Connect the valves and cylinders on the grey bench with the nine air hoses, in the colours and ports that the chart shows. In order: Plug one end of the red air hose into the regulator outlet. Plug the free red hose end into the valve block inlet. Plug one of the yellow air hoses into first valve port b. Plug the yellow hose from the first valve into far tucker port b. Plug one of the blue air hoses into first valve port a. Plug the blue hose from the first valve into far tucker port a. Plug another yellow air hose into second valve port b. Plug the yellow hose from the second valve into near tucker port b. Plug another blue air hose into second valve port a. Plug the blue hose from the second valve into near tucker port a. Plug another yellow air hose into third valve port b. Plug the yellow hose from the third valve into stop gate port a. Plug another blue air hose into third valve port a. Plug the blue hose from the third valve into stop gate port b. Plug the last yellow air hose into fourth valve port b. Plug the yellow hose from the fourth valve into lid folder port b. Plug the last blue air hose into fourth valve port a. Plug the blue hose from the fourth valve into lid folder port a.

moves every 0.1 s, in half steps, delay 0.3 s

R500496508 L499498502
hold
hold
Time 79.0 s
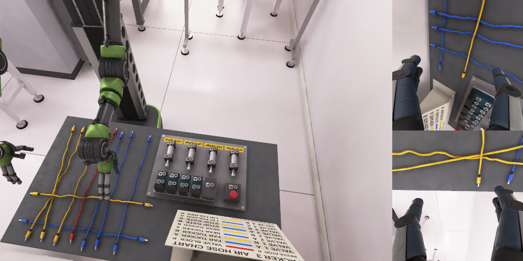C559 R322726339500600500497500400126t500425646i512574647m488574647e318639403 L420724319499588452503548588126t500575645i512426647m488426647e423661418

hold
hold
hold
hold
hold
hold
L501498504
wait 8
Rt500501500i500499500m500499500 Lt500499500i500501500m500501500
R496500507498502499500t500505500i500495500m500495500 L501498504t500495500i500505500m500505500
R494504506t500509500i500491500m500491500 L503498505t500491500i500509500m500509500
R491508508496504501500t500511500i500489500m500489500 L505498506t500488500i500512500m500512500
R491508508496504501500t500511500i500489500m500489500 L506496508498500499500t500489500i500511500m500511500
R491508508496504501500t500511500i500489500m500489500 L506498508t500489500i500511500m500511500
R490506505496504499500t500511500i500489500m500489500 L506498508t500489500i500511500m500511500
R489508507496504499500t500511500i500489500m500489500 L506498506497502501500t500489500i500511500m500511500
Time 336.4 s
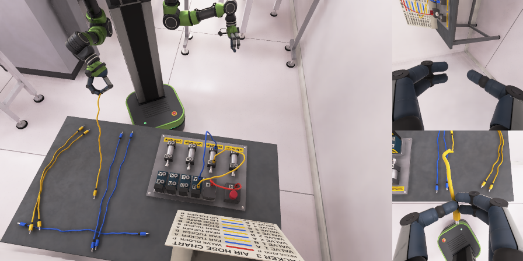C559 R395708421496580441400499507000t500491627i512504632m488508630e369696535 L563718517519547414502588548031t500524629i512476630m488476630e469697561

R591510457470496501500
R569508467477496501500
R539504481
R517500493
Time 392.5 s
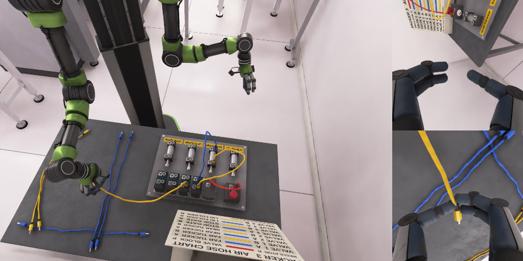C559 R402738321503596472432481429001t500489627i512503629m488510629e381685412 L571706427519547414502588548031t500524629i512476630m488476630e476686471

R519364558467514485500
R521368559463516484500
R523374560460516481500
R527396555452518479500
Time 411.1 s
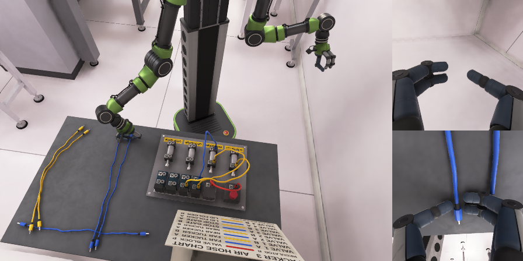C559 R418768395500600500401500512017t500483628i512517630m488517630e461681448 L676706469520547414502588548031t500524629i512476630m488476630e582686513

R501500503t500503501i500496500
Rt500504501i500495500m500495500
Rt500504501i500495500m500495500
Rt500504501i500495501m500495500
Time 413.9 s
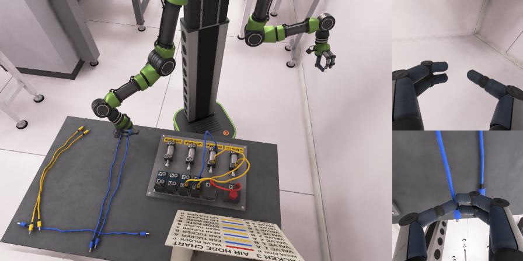C559 R418757395500600500401500514000t500490627i512505630m488509629e465682451 L676706469520547414502588548031t500524629i512476630m488476630e582686513

hold
hold
hold
Rt500513492
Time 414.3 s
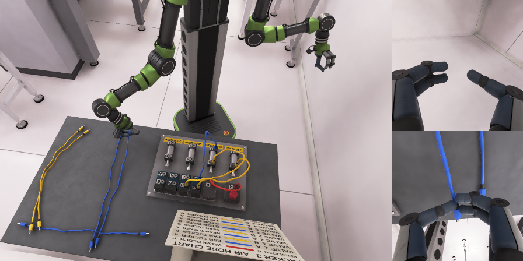C559 R418757395500600500401500514000t500490627i512505630m488509629e465682451 L676706469520547414502588548031t500524629i512476630m488476630e582686513

hold
hold
hold
hold
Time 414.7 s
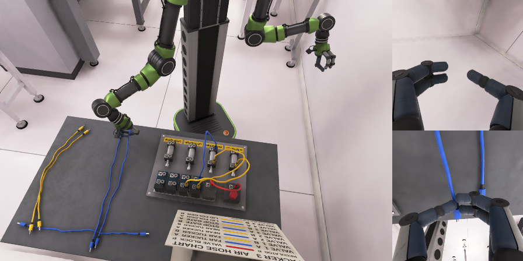C559 R418757395500600500401500514000t500490627i512505630m488509629e465682451 L676706469520547414502588548031t500524629i512476630m488476630e582686513

hold
Rm500490494
hold
hold
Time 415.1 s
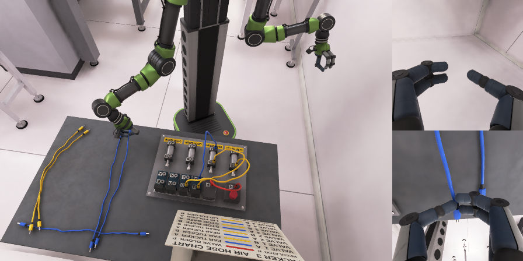C559 R418757395500600500401500514000t500490627i512505631m488509629e465682451 L676706469520547414502588548031t500524629i512476630m488476630e582686513

R499470489485504508500
R499436477471508514500
R499394468452512521500
R501364469443512522500
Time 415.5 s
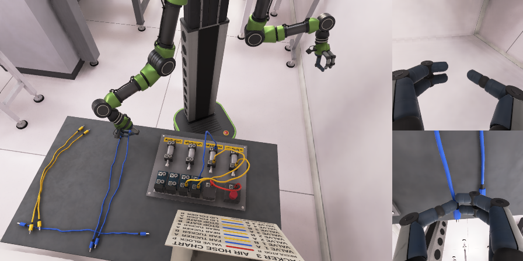C559 R418756394499600499401499514000t500490627i512505631m488509630e465682452 L676706469520547414502588548031t500524629i512476630m488476630e582686513

R505346483438510525500
R509340505436510524500
R516350543438508523500
R525366573440504519500
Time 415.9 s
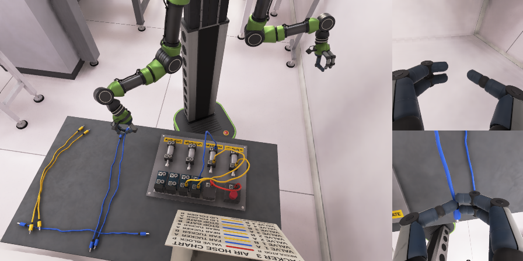C559 R417737388487595472403493522000t500491627i512505631m488509630e475685461 L676706469520547414502588548031t500524629i512476630m488476630e582686513

R549394578439494514500i500487491
R573424556439482508500
R596460503444468499500
R608490450450458491500
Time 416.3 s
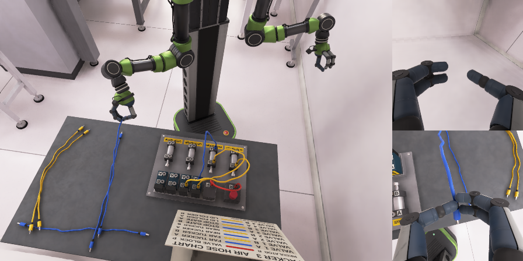C559 R421715396476578443404491527000t500491626i512505632m488509630e492686472 L676706470520547414502588548031t500524629i512476630m488476630e582686513

R614512410458454487500
R614522395463454484500
R616526391466458487500
R618524390468464488500
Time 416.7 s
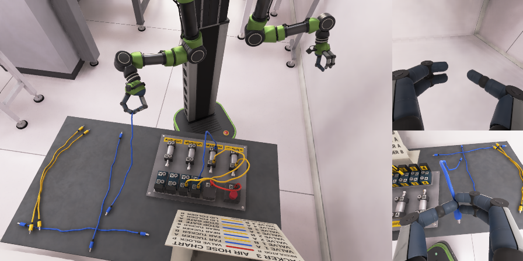C559 R438710392491559420400498509000t500491626i512505632m488509630e501684477 L676706470519547414502588548031t500524629i512476630m488476630e582686513

R620524391469470492500
R622522391468476494500m500489493
R622522391470480497500i500486490
R622524391469484499500
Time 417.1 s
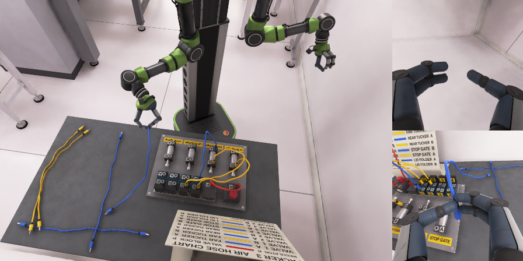C559 R457713374513543411401505488000t500491626i512505632m488509630e496685479 L676706470520547414502588548031t500524629i512476630m488476630e582686513

R620528391470488501500
R620534391470490503500
R612544395470494503500
R601556404472496504500
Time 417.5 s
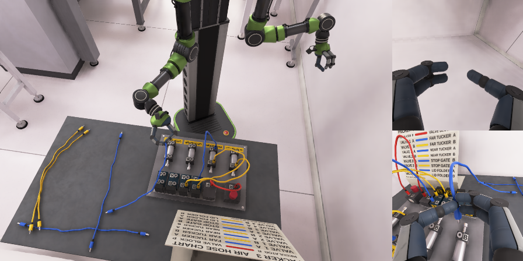C559 R477717356522528406402503478000t500491627i512505632m488509630e490686477 L676706470519547414502588548031t500524629i512476630m488476630e582686513

R574562423478498504500
R547562443486498504500
R525558462
R513552473497500501500
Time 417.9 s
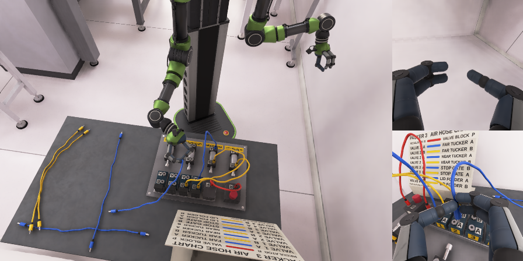C559 R494724340524513404403497476000t500491627i512505632m488509630e485686467 L676706469519547414502588548031t500524629i512476630m488476630e582686513

R505536485
R502520492
hold
hold
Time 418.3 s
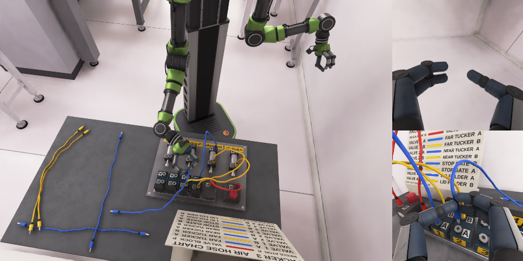C559 R497733334524510403403495476000t500491626i512505633m488509630e483685458 L676706469519547414502588548031t500524629i512476630m488476630e582686513

hold
hold
hold
hold
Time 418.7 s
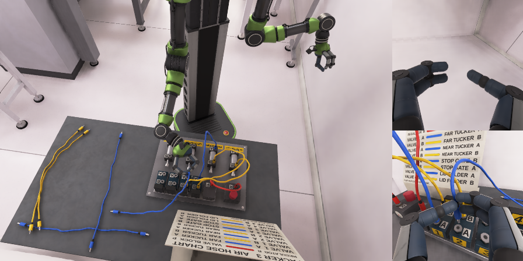C559 R497734334524510403403495476000t500491626i512505633m488509630e483685457 L676706470520547414502588548031t500524629i512476630m488476630e582686513

hold
hold
hold
hold
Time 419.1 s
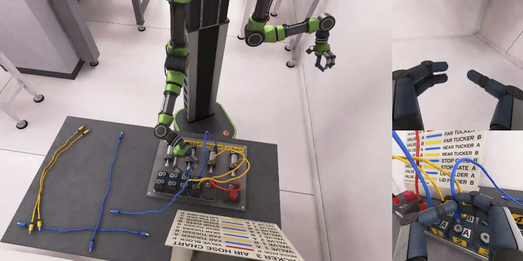C559 R497734334524510403403495476000t500491626i512505633m488509630e483685457 L676706469519547414502588548031t500524629i512476630m488476630e582686513

hold
hold
hold
hold
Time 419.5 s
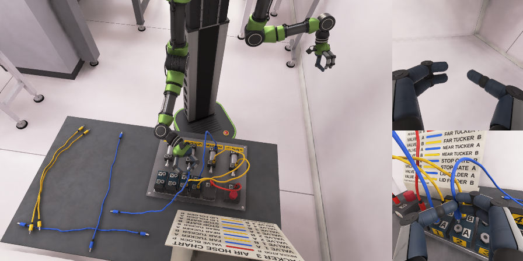C559 R497734334524510403403495476000t500491626i512505633m488510630e483685457 L676706470519547414502588548031t500524629i512476630m488476630e582686513

hold
hold
hold
hold
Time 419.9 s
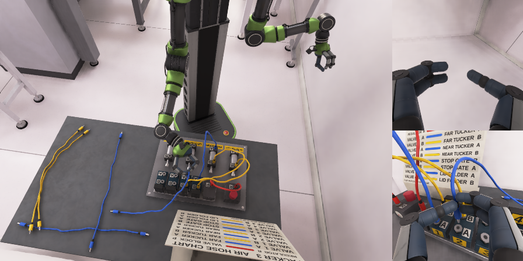C559 R497734334524510403403495476000t500491626i512505633m488510630e483685457 L676706469519547414502588548031t500524629i512476630m488476630e582686513

hold
hold
R499508504499500496500
R498518506501500490500
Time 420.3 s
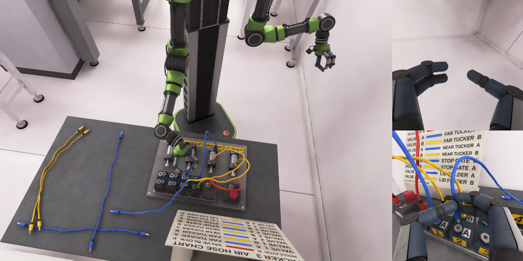C559 R497734334524510403403495476000t500491626i512505633m488510630e483685457 L676706469519547414502588548031t500524629i512476630m488476630e582686513

R496522505
R497520503
R498514499
R500512500
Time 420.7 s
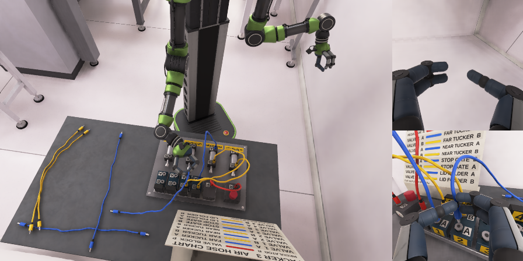C559 R497736334524510403403499476000t500491626i512505633m488510630e482685455 L676706470519547414502588548031t500524629i512476630m488476630e582686513

R501510498
R501508496
R501508496
R501508498
